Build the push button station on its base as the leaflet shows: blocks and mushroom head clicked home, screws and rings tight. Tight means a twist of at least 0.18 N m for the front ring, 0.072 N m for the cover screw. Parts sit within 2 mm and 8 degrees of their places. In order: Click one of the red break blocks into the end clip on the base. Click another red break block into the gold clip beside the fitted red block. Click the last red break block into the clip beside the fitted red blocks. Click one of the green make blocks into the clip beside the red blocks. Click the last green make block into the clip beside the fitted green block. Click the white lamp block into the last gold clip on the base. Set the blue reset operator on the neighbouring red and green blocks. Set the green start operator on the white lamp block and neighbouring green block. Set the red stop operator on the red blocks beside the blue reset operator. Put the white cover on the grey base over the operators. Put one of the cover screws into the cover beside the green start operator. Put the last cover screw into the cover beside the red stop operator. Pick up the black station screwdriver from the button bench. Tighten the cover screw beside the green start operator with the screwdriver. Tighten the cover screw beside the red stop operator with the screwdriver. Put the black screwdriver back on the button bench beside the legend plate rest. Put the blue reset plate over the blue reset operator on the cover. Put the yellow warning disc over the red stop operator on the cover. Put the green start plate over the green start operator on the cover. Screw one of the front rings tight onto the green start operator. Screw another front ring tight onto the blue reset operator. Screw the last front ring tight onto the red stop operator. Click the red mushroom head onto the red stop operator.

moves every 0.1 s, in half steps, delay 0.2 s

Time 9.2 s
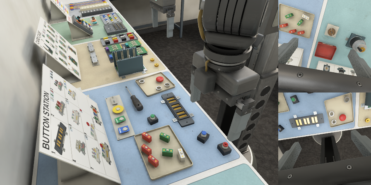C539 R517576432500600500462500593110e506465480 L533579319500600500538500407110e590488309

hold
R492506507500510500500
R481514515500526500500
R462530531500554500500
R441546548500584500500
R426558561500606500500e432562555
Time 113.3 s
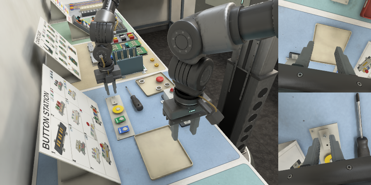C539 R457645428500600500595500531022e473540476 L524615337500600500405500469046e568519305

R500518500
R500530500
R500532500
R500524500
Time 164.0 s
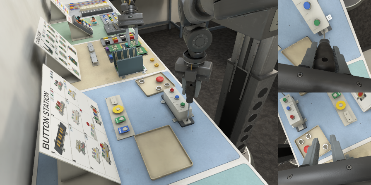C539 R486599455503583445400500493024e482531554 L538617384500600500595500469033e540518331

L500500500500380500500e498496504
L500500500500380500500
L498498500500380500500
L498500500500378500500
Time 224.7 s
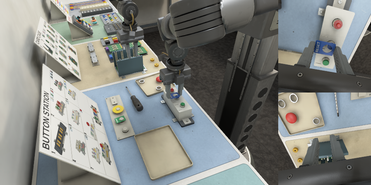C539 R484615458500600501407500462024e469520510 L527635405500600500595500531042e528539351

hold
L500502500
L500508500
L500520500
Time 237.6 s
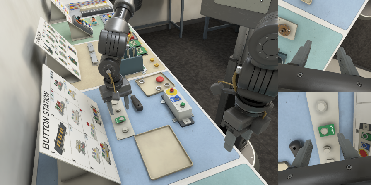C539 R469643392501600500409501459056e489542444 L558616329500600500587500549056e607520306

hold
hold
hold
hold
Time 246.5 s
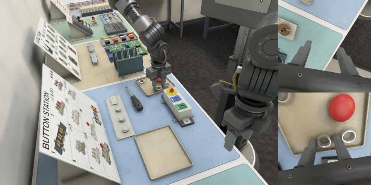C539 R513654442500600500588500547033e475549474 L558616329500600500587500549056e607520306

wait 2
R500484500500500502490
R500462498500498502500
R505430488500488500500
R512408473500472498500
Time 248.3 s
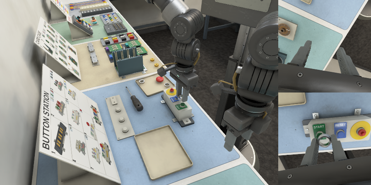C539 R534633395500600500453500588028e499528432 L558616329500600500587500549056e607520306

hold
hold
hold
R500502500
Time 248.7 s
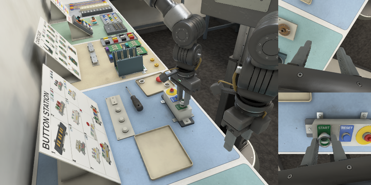C539 R534635394500600500448500585028e501530431 L558616329500600500587500549056e607520306

R498506500
R498516502
R500522502
R502518500
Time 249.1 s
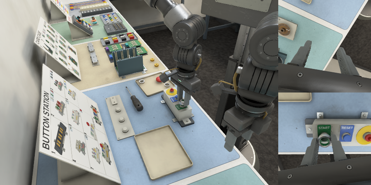C539 R534636394500600500448500585028e501530431 L558616329500600500587500549056e607520306

hold
hold
hold
R500502500498546500500
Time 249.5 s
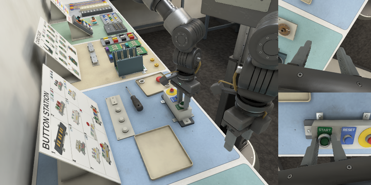C539 R534639394500600500448499585028e501532430 L558616329500600500587500549056e607520306

R500502500498592500500
R500502500500616498500
R500502500500620498500
R500502500500622500500
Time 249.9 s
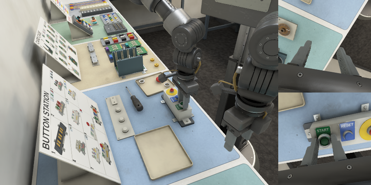C539 R534639394499600500476500597028e500535431 L558616329500600500587500549056e607520306

R500502500500620500500
R500502498500618500500
R498502498500620500500
R498502500500620500500e498512504
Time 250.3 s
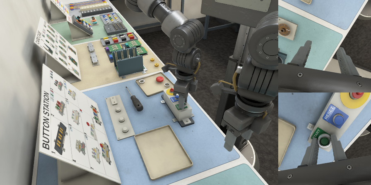C539 R534639394500600500556500583028e498541434 L558616329500600500587500549056e607520306

R498502500500620500500e500502500
R498502500500618502500e502492496
R498502500500618502500
R498502500500618500500e500502500
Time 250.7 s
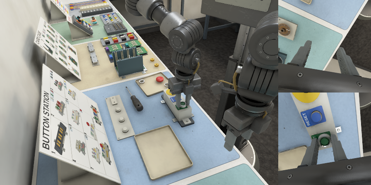C539 R534639394501600500599499514028e497544435 L558616329500600500587500549056e607520306

R498502500500620500500e500504502
R498502500500618500500e502496498
R498502500500618502500e502498498
R498502502502620500500e500504500
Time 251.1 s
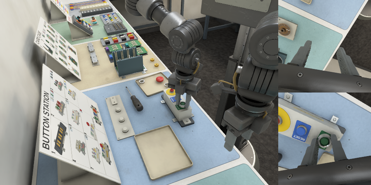C539 R534639394501600500577499436028e497545435 L558615329500600500587500549056e607520306

R498502502502618500500e500502500
R498502502500620500500e500502500
R498502502500618500500e502500498
R498502502500618500500e500500500
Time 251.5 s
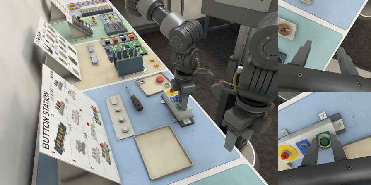C539 R534639394500600500504500400028e497545435 L558616329500600500587500549056e607520306

R498502502502618500500e502498498
R498502502502618500500
R498502502500618500500e500502500
R500502502500618500500e500502500
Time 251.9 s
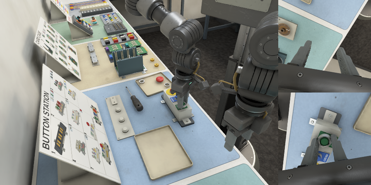C539 R534639394500600500429500430028e497544435 L558616329500600500587500549056e607520306

R500502502500618500500e502498498
R500502502500618500500e500506502
R500502502500612500510
R500502502500572500509
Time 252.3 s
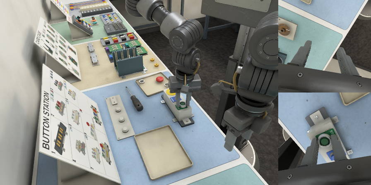C539 R534639394500600500400500505028e497545435 L558616329500600500587500549056e607520306

R500502502500530498500
hold
R500498500500492500500
R500498498500450500500e503478490
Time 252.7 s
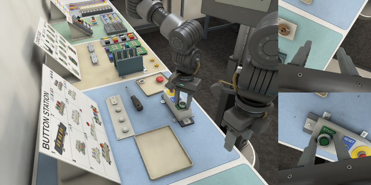C539 R534639395500600500417500555037e497547436 L558616329500600500587500549056e607520306

R500496498500404500500
R500496498500380500500
R500498500500376500500
R500500500500374500500e509468487
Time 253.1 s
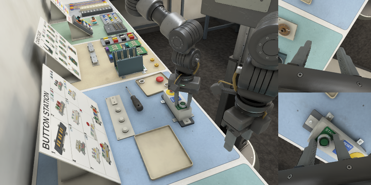C539 R534639394500600500403500525037e497544435 L558616329500600500587500549056e607520306

R500500502500372500500
R500500500500372500500e511460487
R500500500500372500500
R500498500500374500500e506484494
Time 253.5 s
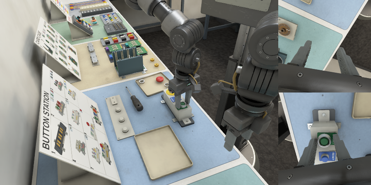C539 R534639394500600500419500441037e499538433 L558615329500600500587500549056e607520306

R500500500500374500500
R500500502500374500500e500502500
R500498500500372500500
R500500502500374500500e500500500
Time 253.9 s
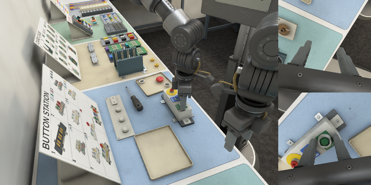C539 R534639394500600500495500400037e501534431 L558616329500600500587500549056e607520306

R500500500500374500500e496504502 Le500500500
R500500500500374498500e496504504 Le500500500
R500500500500372498500e498502502
R500500500500372500500e502500498
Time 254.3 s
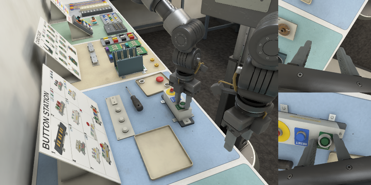C539 R534639394500600500575500433037e501534431 L558616329500600500587500549056e607520306

R500500500498374500500e498502502 Le500504500
R500498500498374500500e498498502
R500500502500374500500e500500500
R500502502500374500500e500502500
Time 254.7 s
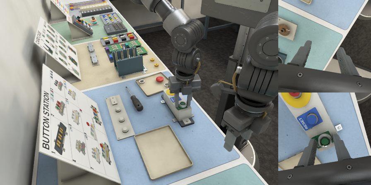C539 R534639394500600500599500517037e501533431 L558616329500600500587500549056e607520306

R500500500500374500500e502498498
R500498500500374500500e500500500
R500498500500374500500e502496498
R500500500500374500500
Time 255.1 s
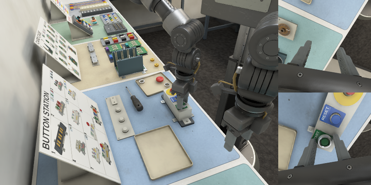C539 R534639394500600500558500581037e500533431 L558616329500600500587500549056e607521306

R500500500500382500483
R500500500500424500500
R500500500500470500500
R500500502500494500500
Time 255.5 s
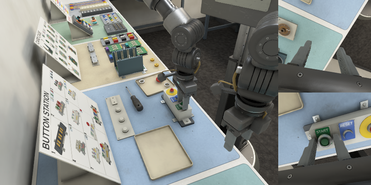C539 R534639394500600500464500593037e502530430 L558616329500600500587500549056e607520306

hold
hold
R500500500
hold
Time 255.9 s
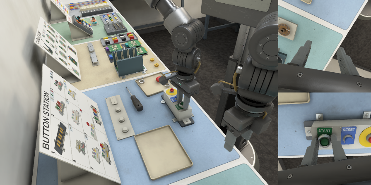C539 R534639394500600500452500587028e502529429 L558616329500600500587500549056e607520306

hold
R500500500500550500500
R500500500500600500500
R500500500500624500500
R500500500500624500500
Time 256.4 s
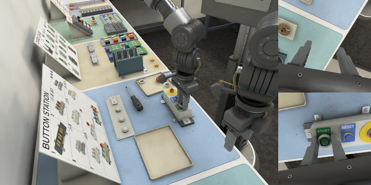C539 R534639394500600500462500593028e502530430 L558616329500600500587500549056e607520306

R500500500500628500500
R500500500500628500500
R500500500500626500500
R500500500498626500500
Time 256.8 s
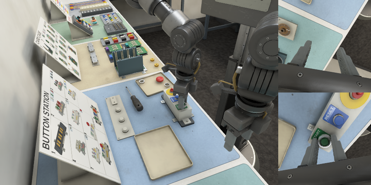C539 R534639394500600500548500588028e499537432 L558616329500600500587500549056e607520306

R500500500498626500500
R500500500500628500500e496514506
R498500500500628500500e500502500
R498500500500626502500e502492496
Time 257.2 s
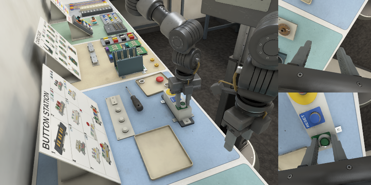C539 R534639394500600500600500507028e497545435 L558616329500600500587500549056e607520306

R498500500500628502500e500500500
R498500500500626500500e502500498
R498500500500626500500e500500500
R498500500500626500500e502494496
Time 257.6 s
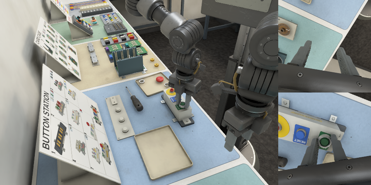C539 R534639394500600500576500435028e497545435 L558616329500600500587500549056e607521306

R498500500500626502500e502500498
R498500500500628502500e502498498
R498500500500626500500e500500500
R498500502500626500500e500500500
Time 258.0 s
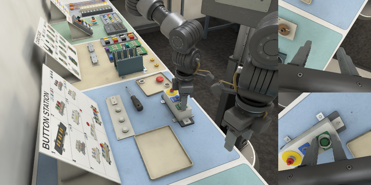C539 R534639394500600500486500401028e497545435 L558616329500600500587500549056e607521306

R498500502500626500500e500502500
R498500502500628500500e500500500
R498500502500626500500e500500500
R498500502500626500500
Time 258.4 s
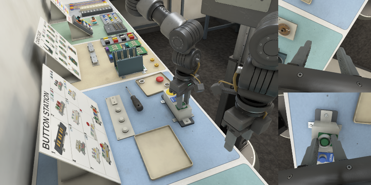C539 R534639394500600500414500450028e497545435 L558616329500600500587500549056e607520306

R498500502500626500500e500504500
R498500500502618500510
R500500500500576500509
R500500502500530500500
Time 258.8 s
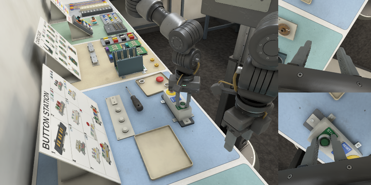C539 R534639394500600500406500535028e497546436 L558616329500600500587500549056e607521306

R500500502
R500500500500492500500
R500500500500450500500e502478494
R502500502500404500500
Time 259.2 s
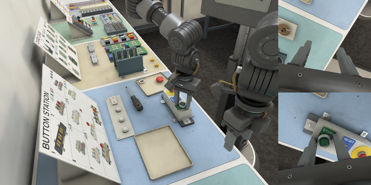C539 R534639394500600500417500556037e497547436 L558616329500600500587500549056e607521306

R500498500500380500500
R502500500500376500500
R500498500500374500500e509466485
R500500502500372500500
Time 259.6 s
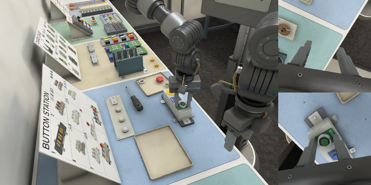C539 R534639394500600500400500493037e498543435 L558616329500600500587500549056e607521306

R500498500500374500500e513462483
R500500500500374500500
R500500500500374500500e504486496 Le498500500
R500500502500374498500
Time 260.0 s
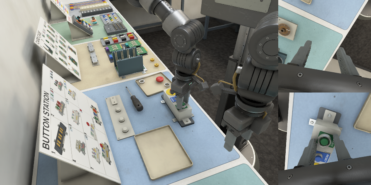C539 R534639394500600500443500418037e500536432 L558616329500600500587500549056e608521306

R500500500500374498500e500500500
R500500500500374500500e500504500
R500500500498376500500e498502498 Le500494500
R500500500500374500500e498502502 Le496494502
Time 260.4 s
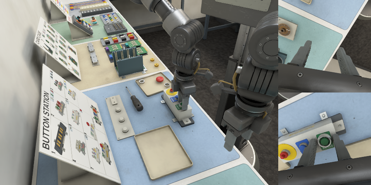C539 R534639394500600500528500404037e501533431 L558616329500600500587500549056e607521306

R500498500500374500500e502498498
R500500502500374500500e500502500
R500498500498374500500e498502502 Le502500500
R500498500500374500500e498500502 Le500496500
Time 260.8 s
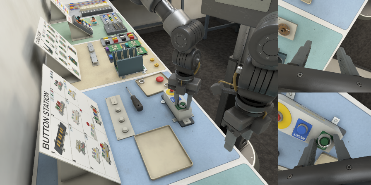C539 R534639394500600500592500461037e501534431 L558616329500600500587500549056e607520306

R500500500500374500500e500502500
R500500500500374500500e502498498
R500500502500374500500e500500500
R500500502500374500500e502496500 Le500496500
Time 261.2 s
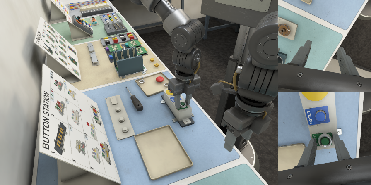C539 R534639394500600500588500548037e501534431 L558616329500600500587500549056e607520306

R500500500500374500500e500502500
R500500500500372500500
R500500500500372500500
R500500500500380500483
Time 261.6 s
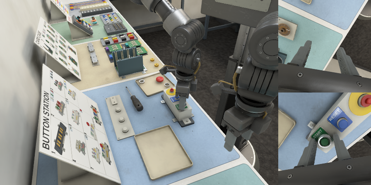C539 R534639394500600500519500598037e501534431 L558616329500600500587500549056e607519306

R500500500500424500500
R500498500500470500500
hold
hold
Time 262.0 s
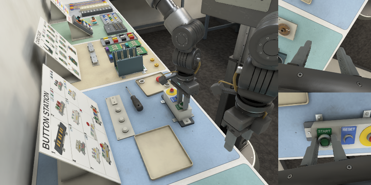C539 R534639394500600500453500588028e503529429 L558616329500600500587500549056e607519306

hold
R500500500500500500490
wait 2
R500500502500550500500
R500500502500598500500
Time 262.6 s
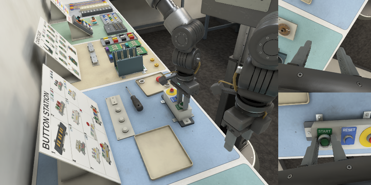C539 R534639394500600500453500588027e503529429 L558616329500600500587500549056e607519306

R500500500500624500500
R500500500500626498500
R500500500500626498500
R500500500500626500500
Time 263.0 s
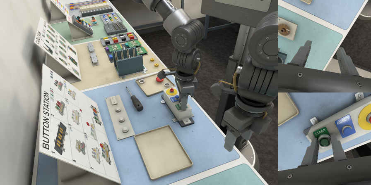C539 R534639394500600500505500600027e501533431 L558616329500600500587500549056e607519306

R500500500500626500500
R500500500500626500500
R500500500500628500500
R500500500500628502500e498522506
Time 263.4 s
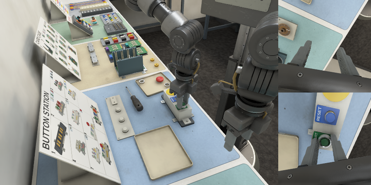C539 R534639394500600500581500559027e498541434 L558616329500600500587500549056e607519306

R500500500500626502500e500502500
R498500500500626502500e500500500
R498500500500626500500e500500500
R498500500500626500500e500500500
